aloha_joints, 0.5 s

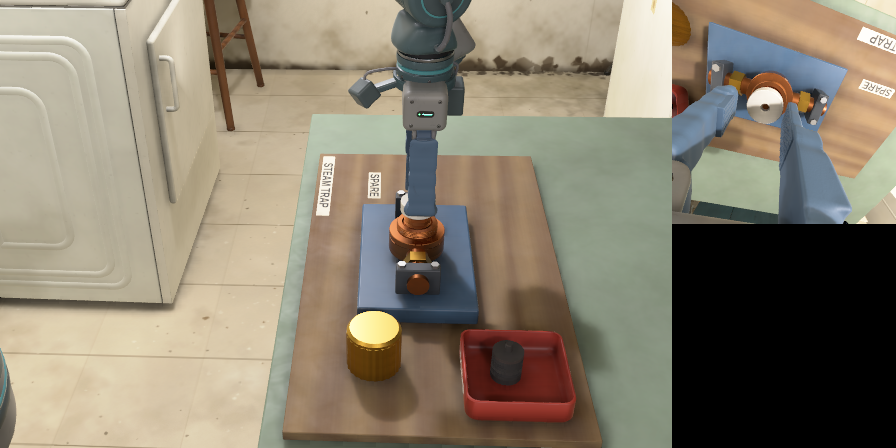R joints -25 49 77 0 54 21, 634 276 122, 0 0 -100, -6 100 0, 52. Torso joints 302. Base. Camera 643 -634 691, -10 82 -57, 99 11 -2
[-0.429, 0.860, 1.341, 0.002, 0.940, 0.366, 0.58, 0.302, 0.000, 0.000, 0.000]

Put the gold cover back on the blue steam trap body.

[-0.309, 0.727, 1.568, -0.001, 0.847, 0.248, 0.77, 0.302, 0.000, 0.000, 0.000]
